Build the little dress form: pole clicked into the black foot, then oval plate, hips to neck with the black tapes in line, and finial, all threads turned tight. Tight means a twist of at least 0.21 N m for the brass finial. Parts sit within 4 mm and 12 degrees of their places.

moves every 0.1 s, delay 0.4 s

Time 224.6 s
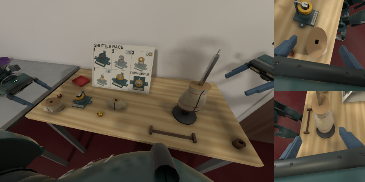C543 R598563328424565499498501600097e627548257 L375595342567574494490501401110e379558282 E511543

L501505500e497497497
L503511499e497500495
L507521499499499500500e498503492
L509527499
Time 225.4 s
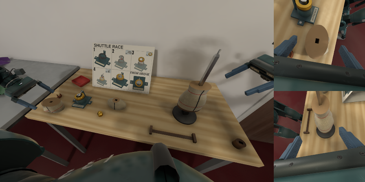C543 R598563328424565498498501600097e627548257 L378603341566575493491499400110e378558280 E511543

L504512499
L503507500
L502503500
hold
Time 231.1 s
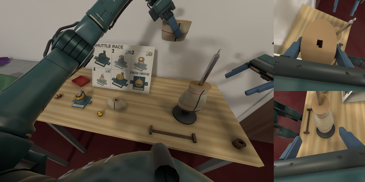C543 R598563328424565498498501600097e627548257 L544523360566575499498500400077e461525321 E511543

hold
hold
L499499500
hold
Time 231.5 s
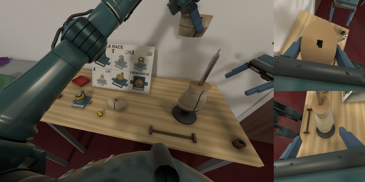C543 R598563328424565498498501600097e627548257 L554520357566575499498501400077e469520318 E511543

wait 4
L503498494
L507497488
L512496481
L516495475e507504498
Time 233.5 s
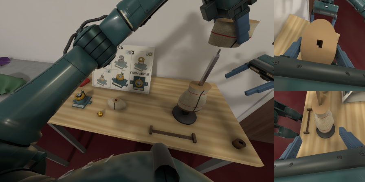C543 R598563328424565498498501600097e627548257 L569522332566575500499501400077e475525317 E511543

L500511500
L500511500
L500511500
L499511500
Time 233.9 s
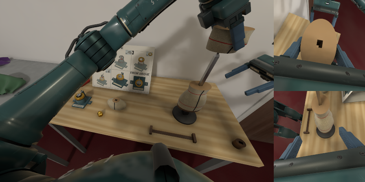C543 R598563328424565498498501600097e627548257 L569525332566575500500501400077e474527318 E511543

L499511500
L500510500
L500506500
L500502500
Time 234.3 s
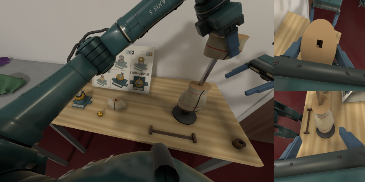C543 R598563328424565498498501600097e627548257 L569530332566575500499501400077e472531319 E511543

hold
hold
hold
L500507499
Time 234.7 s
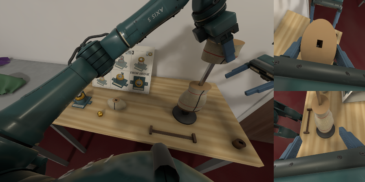C543 R598563328424565498498501600097e627548257 L569533332566575500500501400077e472533319 E511543

L500517499
L500530500
L500539500
L500542499e493532501
L500540499500501500500e494529500
L500533499
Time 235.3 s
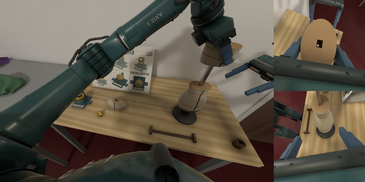C543 R598563328424565498498501600097e627548257 L569538332566575501500501400077e470537320 E511543

L500524499
L500516499
L500510499
hold
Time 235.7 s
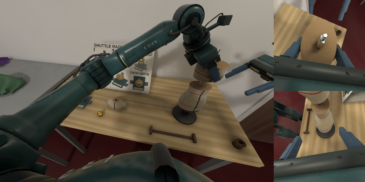C543 R598563328424565498498501600097e627548257 L569555332566575500499500400077e467549320 E511543

hold
hold
L500500499500500500510
L501500499500500500508
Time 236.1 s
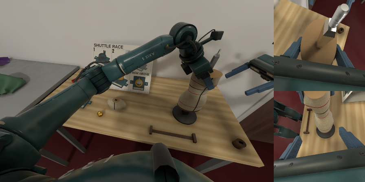C543 R598563328424565498498501600097e627548257 L569562332566575500499500400077e466552320 E511543

hold
L500499500
L497497500501500500517
L493492500
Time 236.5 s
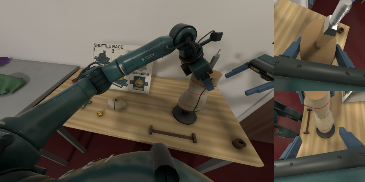C543 R598563328424565498498501600097e627548257 L569562332566575500499500400085e466552320 E511543

L486484501500500500500
L478476501
L476473500
L480477500
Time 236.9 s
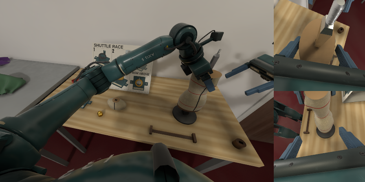C543 R598563328424565498498501600097e627548257 L568560332566575500499501400098e465551321 E511543

L488486500
L495494500
hold
hold
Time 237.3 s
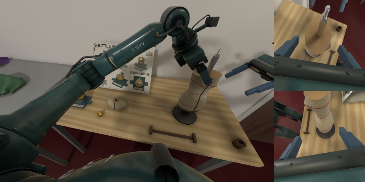C543 R598563328424565499498501600097e627548257 L559550332567575500499501400102e459547322 E511543

hold
hold
L500501500
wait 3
L494502500500500500497
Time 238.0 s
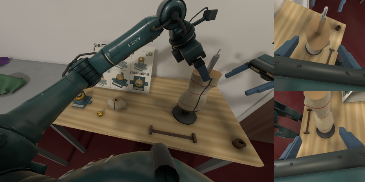C543 R598563328424565498498501600097e627548257 L557548332567575500499501400102e458546323 E511543

L486504501500500501500
L472509502502502505500
L460513503504505510500
L453518504504506511500
L450520505503506510500
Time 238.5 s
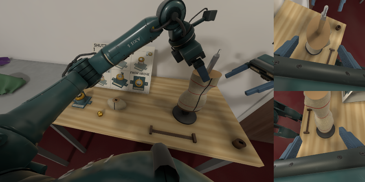C543 R597563328424565498498501600097e627548257 L556549332566575500499501400099e456547323 E511543

L450523507502506509500
L451524508501506507500e464515494
L453525508500506505500
L454526509500505505500
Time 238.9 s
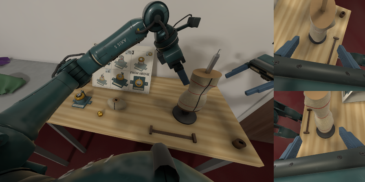C543 R598563328424565499498501600097e627548257 L539555333556583500492505400099e442549323 E511543

L455526510500505504500
L456527511499505503500
L456528511498505502500
L457529511498504502500
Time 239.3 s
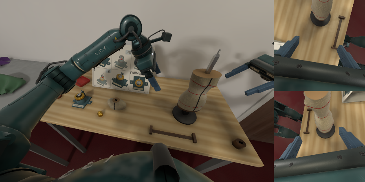C543 R598563328424565499498501600097e627548257 L518566336549587497483506402099e427555320 E511543

L457529511498504501500
L458529512497504501500
L458529512497504501500
L459529512498503500500
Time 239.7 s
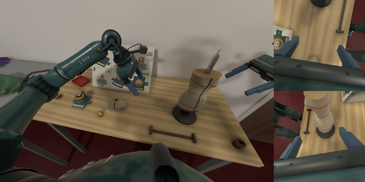C543 R598563328424565499498501600097e627548257 L498578341545589493476504403099e412560313 E511543

L461528512
L465525511
L474518508
L484511505
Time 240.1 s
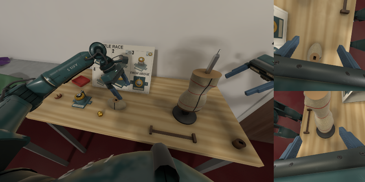C543 R598563328424565499498501600097e627548257 L480590346543589487470500405099e401563305 E511543

L493505502
L498502500
hold
hold
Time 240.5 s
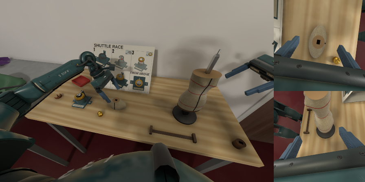C543 R598563328424565499498501600097e627548257 L467600350544589486470500405099e396564301 E511543

L501505500
L503511499
L505520498499499501500
L507526498
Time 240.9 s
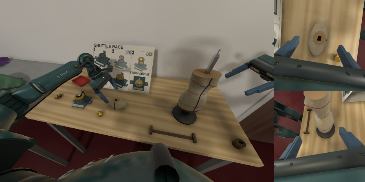C543 R598563328424565498498501600097e627548257 L466601350544589486470500405099e396564300 E511543

L507528498
L506525498
L505520498
L505516498
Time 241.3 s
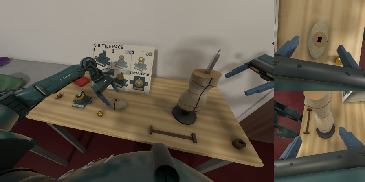C543 R598563328424565498498501600097e627548257 L468608349543589486471499404099e397567300 E511543

L503511499
L502506500
L501503500
L500501500
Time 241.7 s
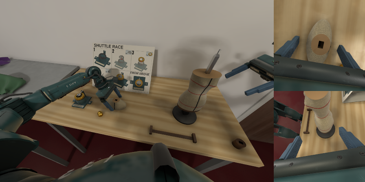C543 R598563328424565498498501600097e627548257 L470618348543589486471499404099e398571299 E511543

hold
L499499500500500500460
L500500500500500500460
L500500500500500500460
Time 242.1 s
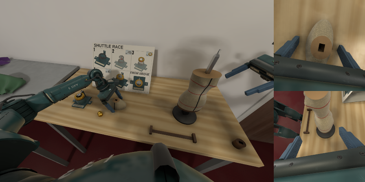C543 R598563328424565498498501600097e627548257 L471619348543589486471499404099e399571299 E511543

L500500500500500500460
L500500500500500500460
L500500500500500500460
L500500500500500500490
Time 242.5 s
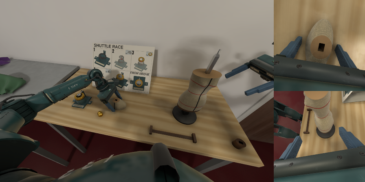C543 R598563328424565498498501600097e627548257 L470619348543589486471499404078e399571299 E511543

L500500500500500500490
L500500500500500500490
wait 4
L500493500
L500485500
L503472500500499500500
L507462498500498500500
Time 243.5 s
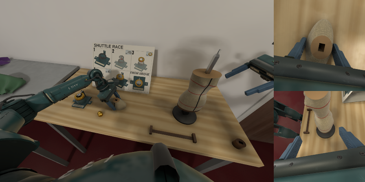C543 R598563328424565498498501600097e627548257 L470619348543589486471499404066e399571299 E511543

L516457494500497500500
L525458491500496500500
L532460489500496500500
L534462487500496500500
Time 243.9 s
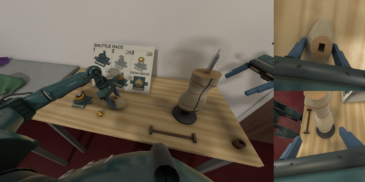C543 R598563328424565498498501600097e627548257 L471611348543589487472499404066e398568301 E511543

L535464486500496500500
L537464487500497500500
L537465487500497500500
L537466486500497500500
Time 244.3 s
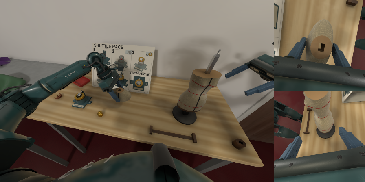C543 R598563328424565498498501600097e627548257 L482593344543589489477499403066e403564307 E511543

L537467486500497500500
L538467486500497500500
L538467486500497500500
L538467486500497499500
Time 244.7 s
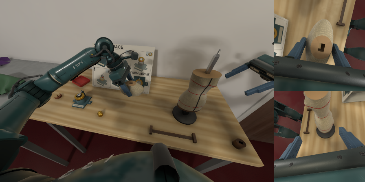C543 R597563328424565498498501600097e627548257 L498578338544590492482499402066e415559315 E511543

L537468486500497499500
L538467486501497500500
L538467486501497500500
L538466485500497500500
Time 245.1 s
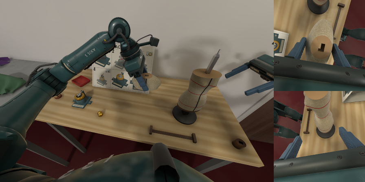C543 R597563328424565498498501600097e627548257 L515563332544590493487499401066e431551322 E511543

L537467486500496500500
L537466486501496500500
L536466486501497499500
L536466487500497499500
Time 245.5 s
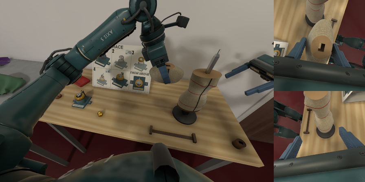C543 R597563328424565498498501600097e627548257 L531549326544590496491499400066e448539324 E511543

L534468488500496500500
L531471488501497500500
L523478491501498499500
L514486495500498499500
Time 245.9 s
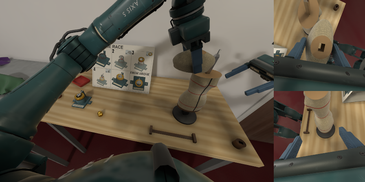C543 R597563328424565498498501600097e627548257 L547534320544590498496499400066e464526320 E511543

L506494499
hold
hold
hold
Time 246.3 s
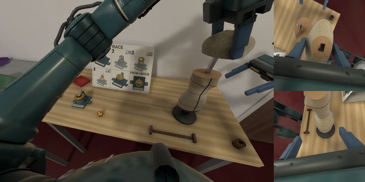C543 R597563328424565498498501600097e627548257 L559523316544590500500500400066e475516315 E511543

L502499505
L505499511
L508498517
L511497522
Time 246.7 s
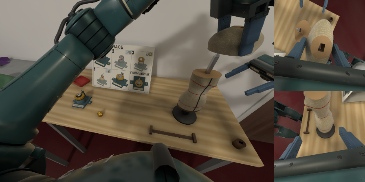C543 R598563328424565498498501600097e627548257 L560522316544590500501499400066e475516314 E511543

L513497525
L513499525
L510504521
L507508517501500499500
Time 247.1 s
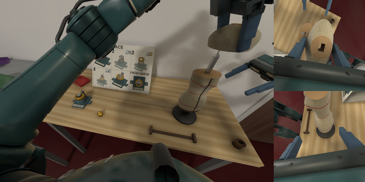C543 R598563328424565498498501600097e627548257 L563521323544590499501499400066e478514312 E511543

L504511510
L502512503
L501509500
L500506500
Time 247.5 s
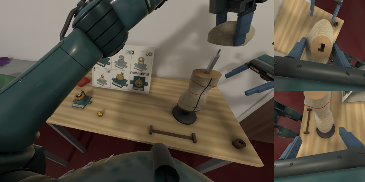C543 R598563328424565498498501600097e627548257 L568523332544590500501499400066e484513308 E511543

L500507500
L499510500
L499511500
L500511500
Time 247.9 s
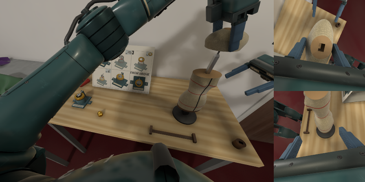C543 R598563328424565498498501600097e627548257 L568527333545589500501500400066e483515310 E511543

L500511500
L500511500499500500500
L500511500
L500510500
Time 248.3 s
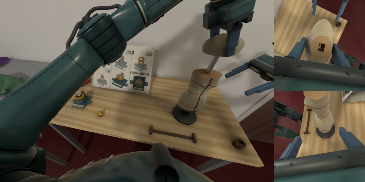C543 R598563328424565498498501600097e627548257 L568531333545589500501500400066e482518312 E511543

L500506499
hold
hold
hold
